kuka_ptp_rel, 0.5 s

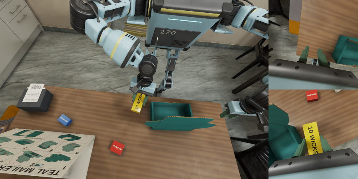R joints 134 37 -116 113 -106 70 -88, 531 -184 924, 36 -8 -93, -23 -97 0, 44. L joints 132 39 -115 90 102 -76 47, 560 251 930, 1 1 -100, 1 -100 -1, 30. Torso joints 412. Base. Camera 782 -209 1497, -48 -1 -87, -10 99 4

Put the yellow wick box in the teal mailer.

R: PTP_REL {A1 -1.69, A2 -13.81, A3 4.59, A4 -2.74, A5 2.76, A6 0.66, A7 0.48}
R: GRIP(40.4)
L: PTP_REL {A1 -0.07, A2 -0.05, A3 -0.01, A4 -0.05, A5 -0.01, A6 0.02, A7 0.01}
